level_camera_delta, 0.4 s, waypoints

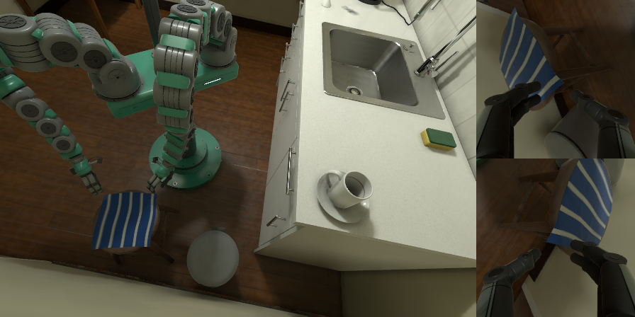R -544 998 353, 34 79 -51, 43 -62 -66, 45, tips 0 -32 145, 12 30 146, -12 30 146. L -277 999 367, -41 79 -46, 52 61 59, 45, tips 0 32 145, 12 -30 146, -12 -30 147. Camera 1495, 10 87 48, 99 -11 0

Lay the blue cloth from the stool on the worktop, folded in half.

R519542471t500500500i500500500m500500500 L479542471500500500501t500500500i500499500m500500500
